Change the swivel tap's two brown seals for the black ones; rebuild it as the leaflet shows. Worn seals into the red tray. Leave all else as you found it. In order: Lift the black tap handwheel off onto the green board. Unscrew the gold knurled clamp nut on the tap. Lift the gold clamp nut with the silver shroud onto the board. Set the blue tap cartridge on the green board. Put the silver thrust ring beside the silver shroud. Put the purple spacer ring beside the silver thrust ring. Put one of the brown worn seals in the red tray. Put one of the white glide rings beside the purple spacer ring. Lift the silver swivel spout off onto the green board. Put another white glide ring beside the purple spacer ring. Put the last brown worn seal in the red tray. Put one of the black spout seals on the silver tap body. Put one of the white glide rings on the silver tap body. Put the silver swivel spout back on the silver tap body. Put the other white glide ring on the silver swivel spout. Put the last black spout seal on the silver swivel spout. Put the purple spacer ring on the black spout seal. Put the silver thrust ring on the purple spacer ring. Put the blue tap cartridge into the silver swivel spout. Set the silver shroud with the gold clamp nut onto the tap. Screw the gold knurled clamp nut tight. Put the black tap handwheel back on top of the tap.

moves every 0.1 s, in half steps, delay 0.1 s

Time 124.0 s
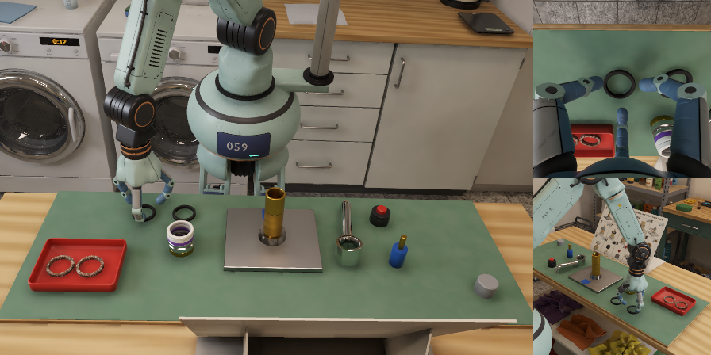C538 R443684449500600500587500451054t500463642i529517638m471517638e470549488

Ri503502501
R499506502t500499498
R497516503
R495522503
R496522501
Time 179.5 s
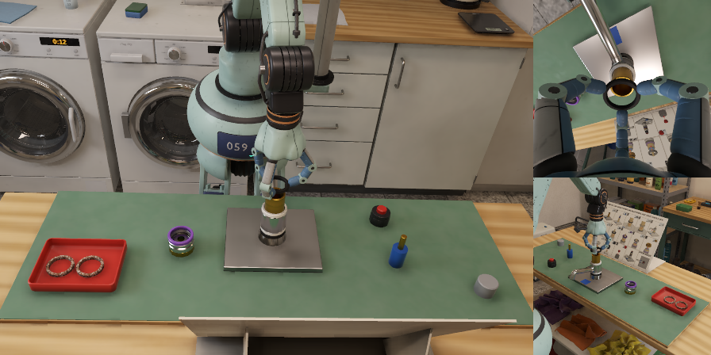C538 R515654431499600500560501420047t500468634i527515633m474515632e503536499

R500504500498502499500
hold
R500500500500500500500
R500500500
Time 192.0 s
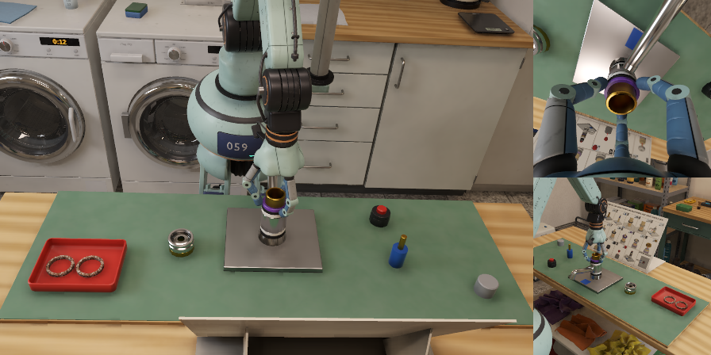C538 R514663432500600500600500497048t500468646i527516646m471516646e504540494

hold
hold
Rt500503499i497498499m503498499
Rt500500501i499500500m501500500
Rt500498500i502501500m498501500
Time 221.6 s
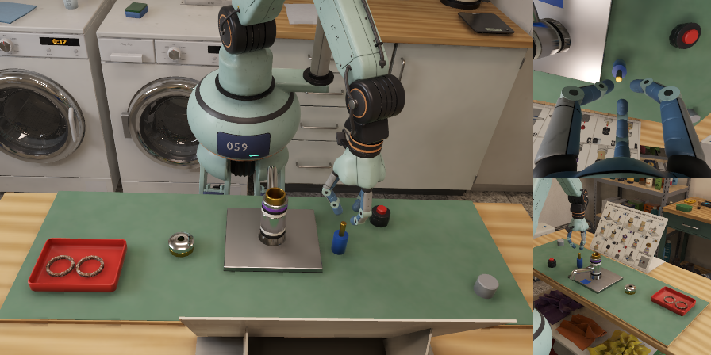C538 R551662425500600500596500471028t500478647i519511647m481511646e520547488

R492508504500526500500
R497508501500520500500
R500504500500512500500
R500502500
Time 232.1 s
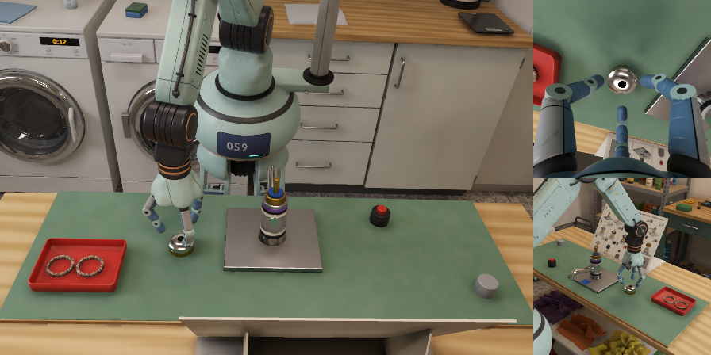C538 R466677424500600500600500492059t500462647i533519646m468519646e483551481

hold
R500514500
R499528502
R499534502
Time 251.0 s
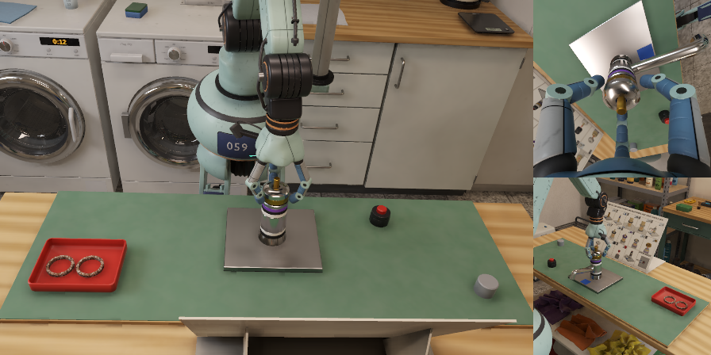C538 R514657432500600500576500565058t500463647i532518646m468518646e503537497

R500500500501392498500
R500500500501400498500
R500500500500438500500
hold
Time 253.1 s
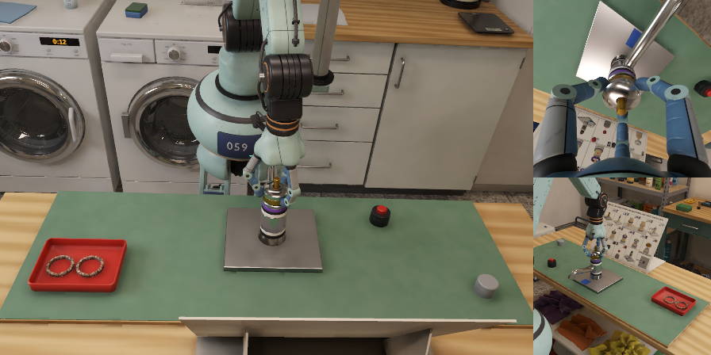C538 R514657432500600500600500490045t500469646i526515646m474516646e503537497

R499500502500610500500
R499500502499610502500m518487492
R499498502499610502500
R499500502500610500500
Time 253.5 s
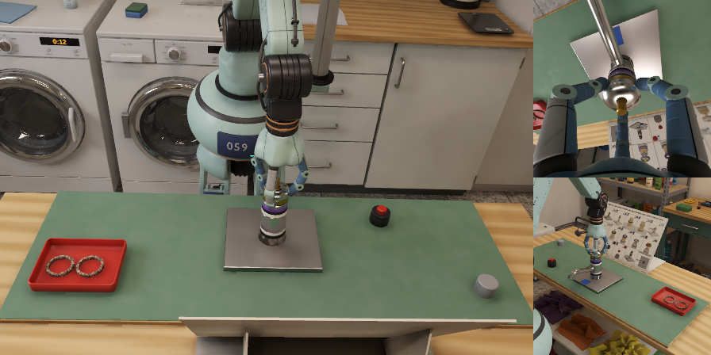C538 R514657432500600500560500420045t500469646i526515646m474517646e503537497

R499500502500608500500
R499498502499610502500
R499498502499610502500
R499500504500608500500
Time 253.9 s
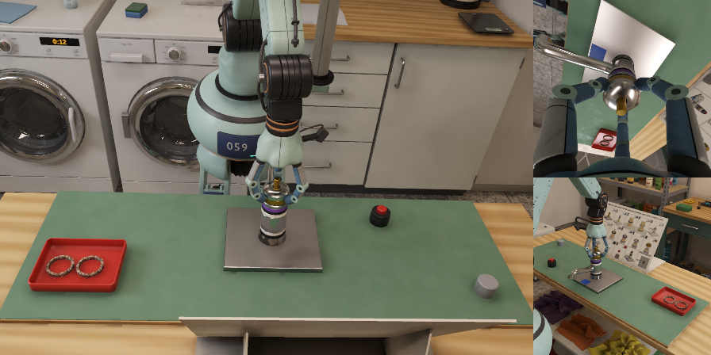C538 R514657432500600500481500402045t500469646i526515646m474516646e503537497

R499500504500610500500
R499498502499610502500m518486491
R501498503499608502500
R501500503500610500500
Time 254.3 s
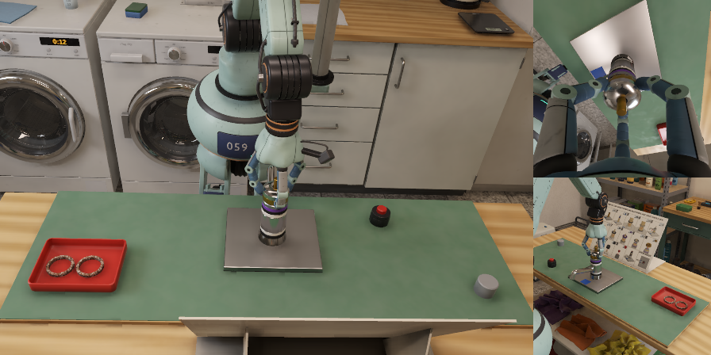C538 R514657432500600500414500448045t500469646i526515646m474516646e503537497

R501500503500610500500
R501498503499610502500
R501498503499610502500
R501500503500610500500i481490492m517485491
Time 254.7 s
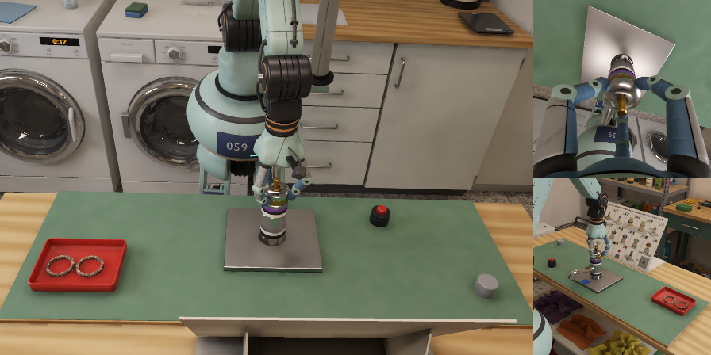C538 R514657432500600500404500528045t500469646i527515646m474516646e503537497

R501500503500610500500
R501498503499602502500
R501498503499564502500
hold
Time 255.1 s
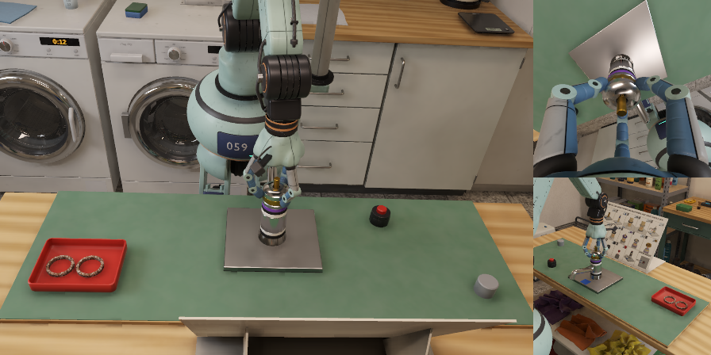C538 R514657432500600500454500589045t500469646i526515646m474515646e503537497

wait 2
Rt500508498i491495497m509493497
Rt500501500i499500500m501500500
R502498501502496501500t500498500i502501500m498501500
R502500501502484501500t500496500i503502500m496502500
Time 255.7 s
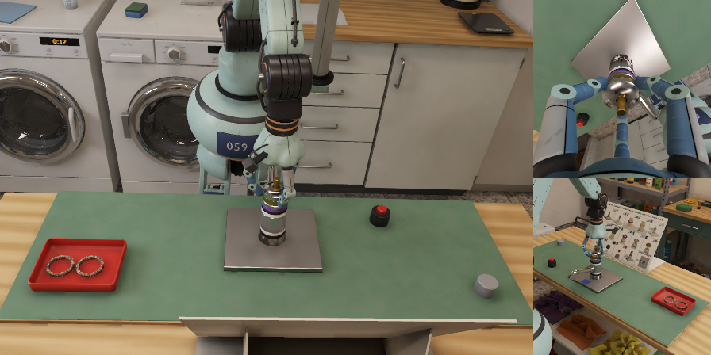C538 R514657432500600500463500593047t500467647i527515646m473516647e503537497

R502500501501448498500t500495500i504503500m495503500
R500500500501410498500t500496500i505503500
R500500500500394500500i503502500
R500500500500392500500
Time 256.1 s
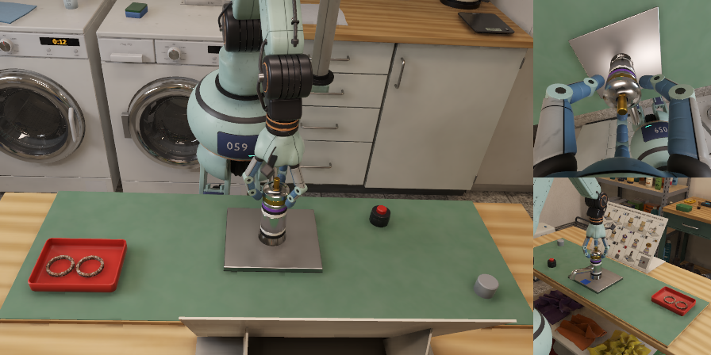C538 R514657432500600500424500565058t500462647i532519647m469518647e503537497

R500500500501392498500
R500500500501390498500
R500500500500390500500
R500500500500392500500
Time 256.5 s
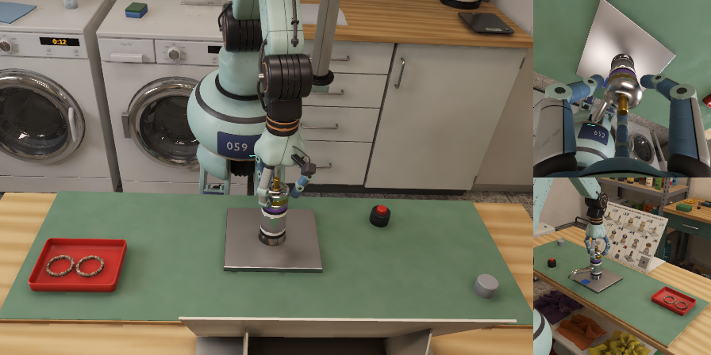C538 R514657432500600500401500488059t500462647i532519647m468519647e503537497

R500500500503392499500
R500500500503392499500
R500500500500392500500
R500500500500392500500
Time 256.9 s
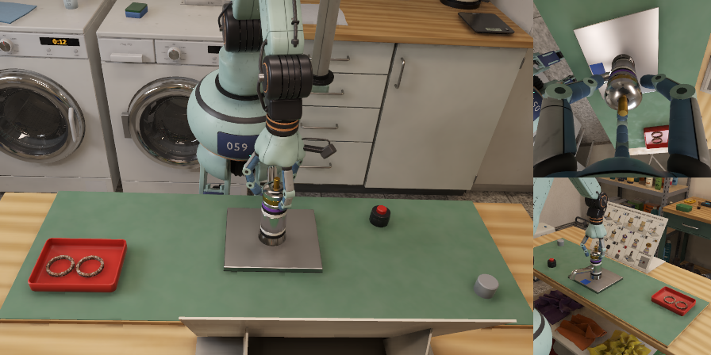C538 R515657432500600500442500419059t500462647i532519647m468519647e503537497

R500500500501392498500
R500500500501392498500
R500500500500392500500
R500500500500392500500
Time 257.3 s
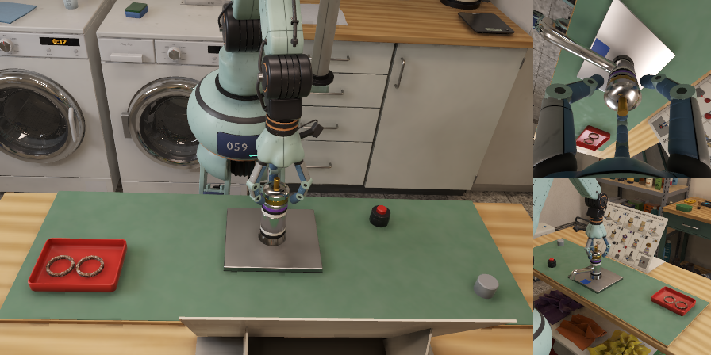C538 R514657432500600500520500402059t500462647i532519647m468519647e503537497

R500500500502390501500
R500500500502390501500
R500500500501392498500
R500500500501392498500
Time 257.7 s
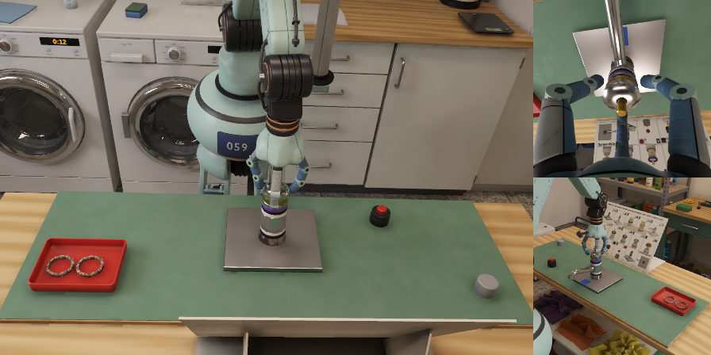C538 R515657432500600500586500450059t500462647i532519647m468519647e503537497

R500500500500392500500
R500500500500392500500
R500500500500392500500
R500500500500390500500
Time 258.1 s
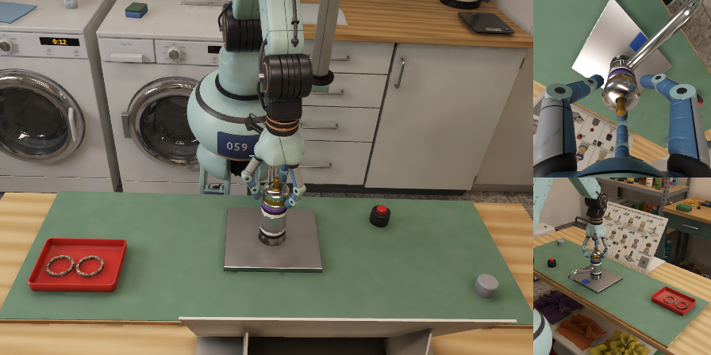C538 R514657432500600500596500529059t500462647i532519647m468519647e503537497

R500500500500392500500
R500500500502392501500
R500500500503390499500
R500500500501398498500
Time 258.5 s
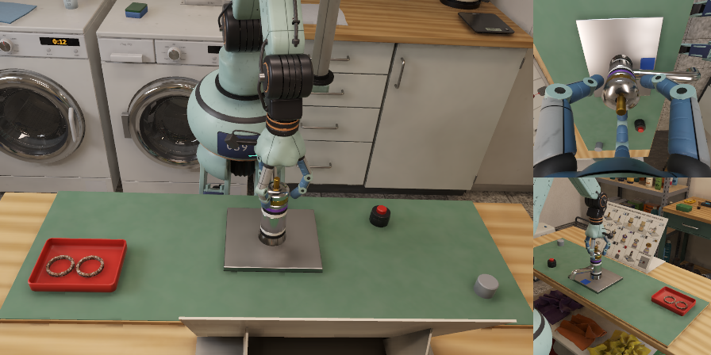C538 R515657432500600500543500590059t500462647i532519647m468519647e503537497

R500500500500438500500
R500500500500480500500
hold
hold
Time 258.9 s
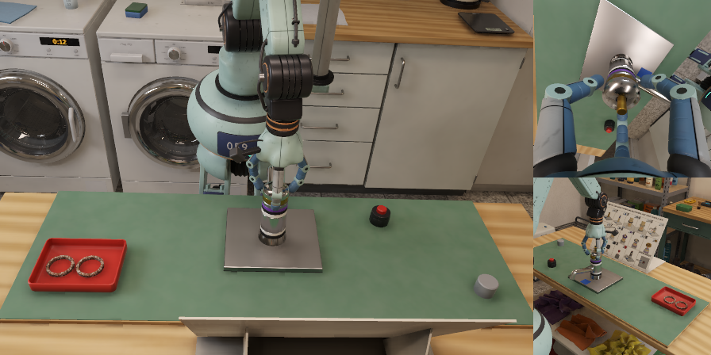C538 R515657432500600500506500600059t500462647i532519647m468519647e503537497

Rt500505500i496497500m504497500
hold
R500500500500502500500t500505500i496497500m504497500
R500500500500510500500t500506500i496498500m504498500
R500500500500548500500t500501500i496498500m504498500
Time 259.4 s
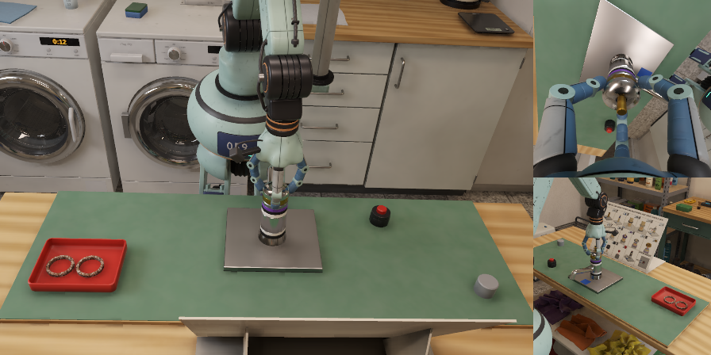C538 R514657432500600500507500600051t500466647i529517646m471516647e503537497

R500500500499588502500i499500500m504498500
R499500502499606502500t500505499i495498499m504497499
R499500502500608500500t500512496i488494496m511493496
R500500500500608500500t500518494i482490492m518489492
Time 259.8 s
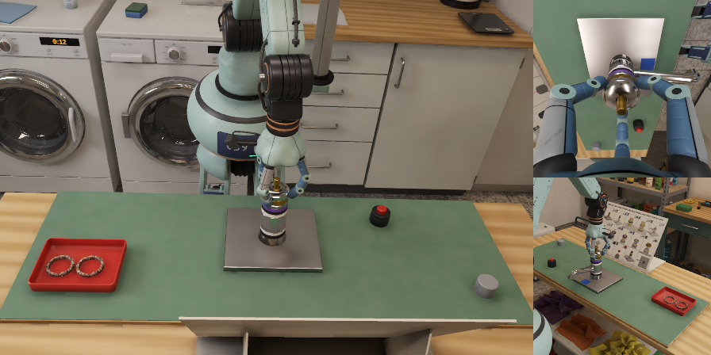C538 R515657432500600500559500581048t500467647i528516647m473516647e503537497

R500500500499610502500t500518493i482489492m520488491
R499500502499610502500
R499500502500608500500t500517494
R499498502500608500500
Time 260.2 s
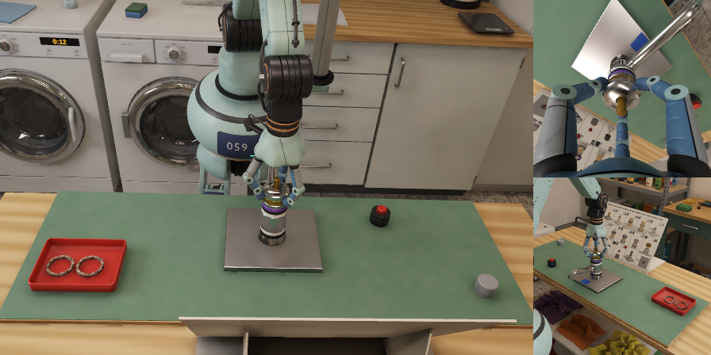C538 R514657432500600500599500511045t500469646i526515646m474516646e503537497

R499498502499610502500
R499500502499610502500
R499498502500608500500
R499498502500610500500
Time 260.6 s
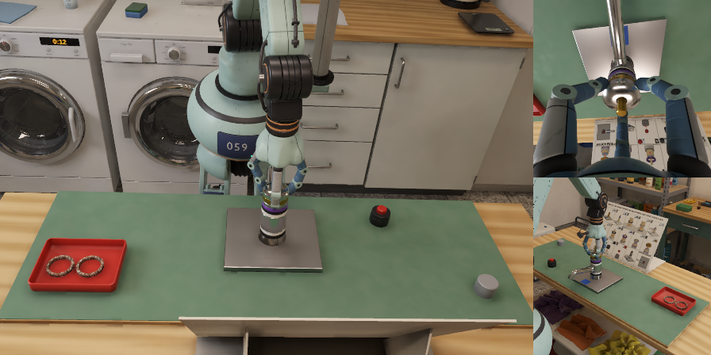C538 R514657432500600500581500442045t500469646i526515646m474516646e503537497

R499500502499610502500m518486491
R499498502499608502500
R499498502500610500500
R499498502500610500500
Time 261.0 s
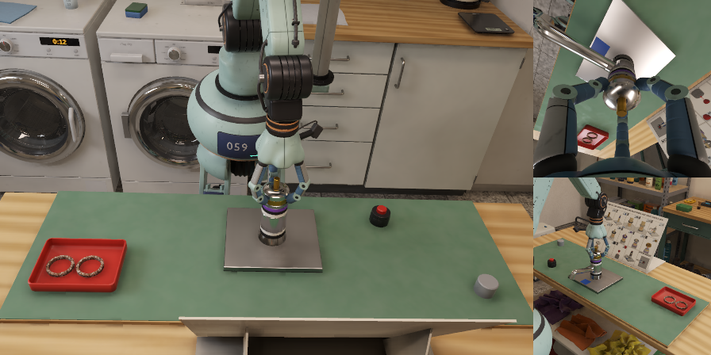C538 R514657432500600500502500400045t500470646i526516646m474516647e503537497

R501498503500610500500
R501498503500608500500
R499498502499608502500
R501498503499610502500
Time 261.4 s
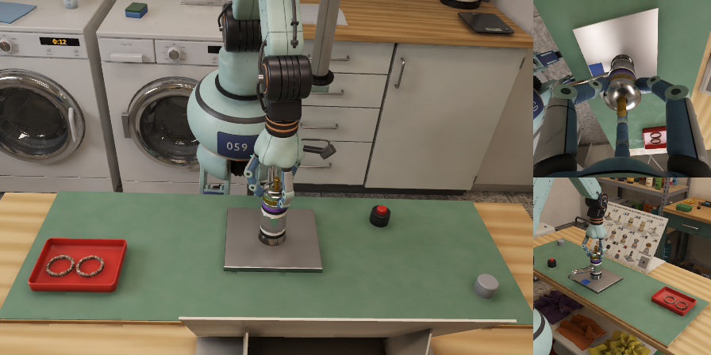C538 R514657432500600500427500432045t500470646i526516646m474516646e503537497

R501498503500608500500
R501498503500610500500
R501498503500610500500
R501498503499608502500
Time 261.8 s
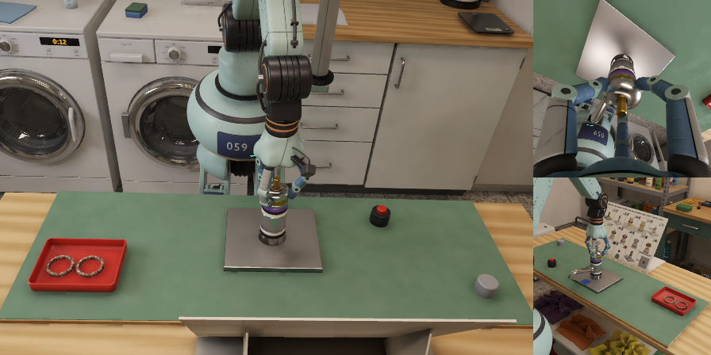C538 R514657432500600500400500509045t500470646i526515646m474516646e503538497

R501498503499610502500
R501498503500610500500
R501498503500602500500
R501498503500562500500
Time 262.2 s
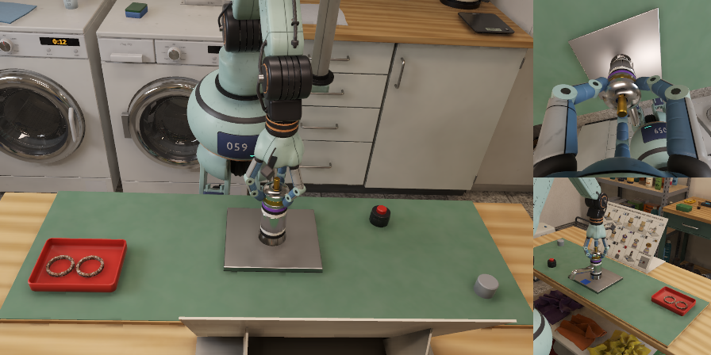C538 R514657432500600500439500579045t500469646i526515646m474516646e503537497

R501498503500522500500
hold
hold
Rt500512496i486492495m513489494
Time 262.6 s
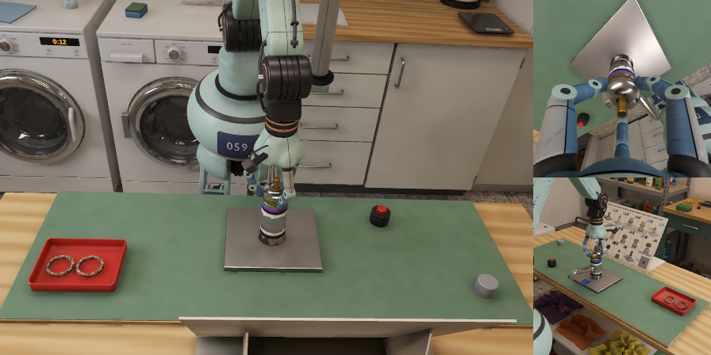C538 R514657432500600500464500593045t500469647i526515646m474515646e503537497

Rt500504499i495497499m505496499
R502498501500494500500t500499500i501501500m499501500
R502498501500484500500t500497500i503502500m497502500
R500500500502448501500t500496500i504502500m496503500
R500500500502410501500t500495500i505502500m495503500
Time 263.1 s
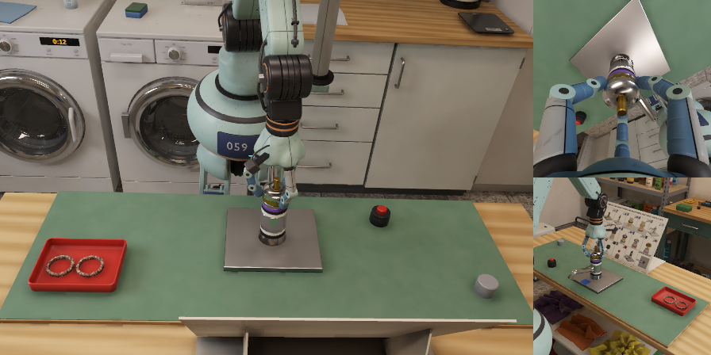C538 R514657432500600500454500589050t500466647i529517647m472516647e503537497

R500500500501394498500i503502500
R500500500501392498500t500499500
R500500500501390498500
R500500500500390500500
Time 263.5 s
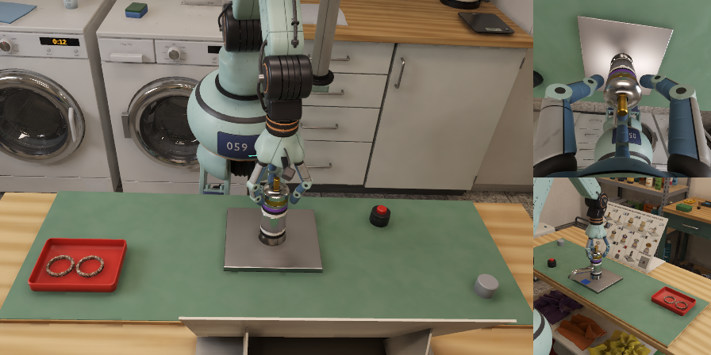C538 R514657432500600500404500529059t500462647i532518647m468519647e503537497

R500500500500392500500
R500500500501392498500
R500500500501392498500
R500500500500392500500
